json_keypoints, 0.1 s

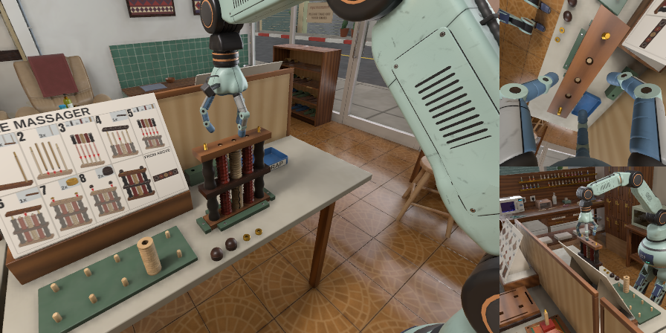R 562 -2 1102, -1 0 -100, 100 -1 -1, 82, tips 0 -49 146, 43 25 147, -42 24 147. Base. Camera 31 322 1360, 69 -50 -53, -59 -80 -2
{"arm": {"points": [563.4, -2.0, 1221.9, 510.8, -1.5, 1102.5, 613.0, -2.4, 1101.2], "thumb": [0.0, -49.3, 146.2], "index": [42.5, 24.5, 146.7], "middle": [-42.4, 24.4, 146.8]}, "base": [0.0, 0.0, 0.000]}

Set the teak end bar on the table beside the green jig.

{"arm": {"points": [564.3, -1.1, 1200.1, 512.3, -1.2, 1080.4, 614.8, -2.1, 1079.7], "thumb": [0.0, -49.0, 146.2], "index": [42.8, 23.9, 146.9], "middle": [-42.4, 25.0, 146.8]}, "base": [0.3, 0.0, 0.000]}
